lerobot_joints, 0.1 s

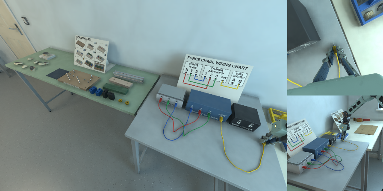R joints 24 51 22 83 -20 38 -5, 654 -95 885, 21 3 -98, 15 -99 0, 13. Torso joints 380. Base. Camera -18 190 1521, 54 48 -69, 67 -75 0
{"j1.pos": 24.4, "j2.pos": 50.7, "j3.pos": 21.7, "j4.pos": 83.4, "j5.pos": -20.4, "j6.pos": 38.1, "j7.pos": -5.2, "grip.pos": 9, "t1.pos": 379.9, "forward.pos": 0.0, "left.pos": 0.0, "turn_left.pos": 0.0}

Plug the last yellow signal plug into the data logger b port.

{"j1.pos": 24.7, "j2.pos": 50.2, "j3.pos": 22.1, "j4.pos": 83.4, "j5.pos": -20.3, "j6.pos": 38.6, "j7.pos": -5.9, "grip.pos": 0, "t1.pos": 379.9, "forward.pos": 0.0, "left.pos": 0.0, "turn_left.pos": 0.0}
